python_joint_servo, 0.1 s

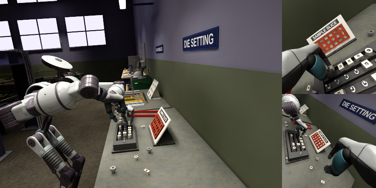R joints 122 69 -77 75 123 -74 -49, 776 -506 1183, 12 16 -98, 57 79 20, 16, tips 21 33 153, 23 84 155, 9 54 93. L joints 112 25 -89 112 46 -97 98, 708 -44 969, 3 2 -100, -97 -24 -3, 2, tips 21 -40 153, 24 -71 155, 9 -55 79. Torso joints 432. Base. Camera 1060 -1370 1497, -17 96 -22, 98 16 -8
right.servo_j([2.123, 1.211, -1.342, 1.303, 2.147, -1.283, -0.858])
right.gripper.move(0.016)
right.move_thumb(0.021, 0.033, 0.153)
right.move_index(0.023, 0.084, 0.155)
right.move_middle(0.009, 0.054, 0.093)
left.servo_j([1.958, 0.442, -1.561, 1.949, 0.809, -1.694, 1.706])
left.gripper.move(0.002)
left.move_thumb(0.021, -0.040, 0.153)
left.move_index(0.024, -0.071, 0.155)
left.move_middle(0.009, -0.055, 0.079)
torso.move(0.432)
base.move(0.000, 0.000, 0.000)

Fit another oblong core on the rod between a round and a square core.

right.servo_j([2.121, 1.210, -1.343, 1.301, 2.149, -1.283, -0.860])
right.move_index(0.023, 0.084, 0.154)
right.move_middle(0.008, 0.054, 0.093)
left.servo_j([1.954, 0.446, -1.561, 1.953, 0.802, -1.689, 1.711])
left.gripper.move(0.001)
left.move_thumb(0.024, -0.054, 0.149)
left.move_index(0.026, -0.058, 0.151)
